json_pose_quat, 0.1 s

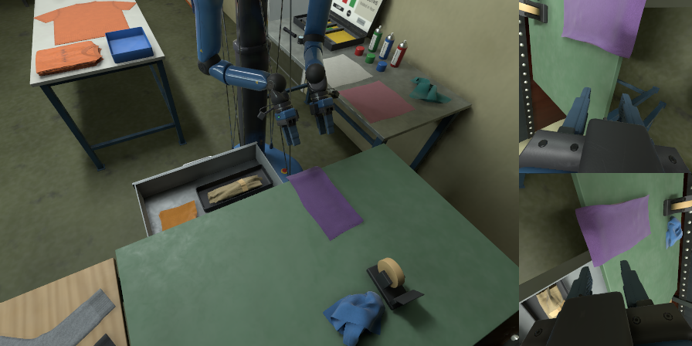R 441 -79 277, 67 4 -74, 74 -4 67, 45. L 441 73 278, 67 -4 -74, -74 -4 -67, 45. Base. Camera 1051 -518 1007, -56 28 -78, 42 91 2
{"right": {"position": [0.441, -0.079, 0.277], "rotation": [0.236, 0.668, 0.651, 0.273], "gripper": 0.045}, "left": {"position": [0.441, 0.073, 0.278], "rotation": [0.238, -0.666, 0.652, -0.272], "gripper": 0.045}, "base": [0.000, 0.000, 0.000]}

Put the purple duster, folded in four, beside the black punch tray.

{"right": {"position": [0.444, -0.076, 0.276], "rotation": [0.236, 0.668, 0.651, 0.271]}, "left": {"position": [0.444, 0.076, 0.276], "rotation": [0.236, -0.667, 0.653, -0.272]}, "base": [-0.009, -0.033, 0.000]}
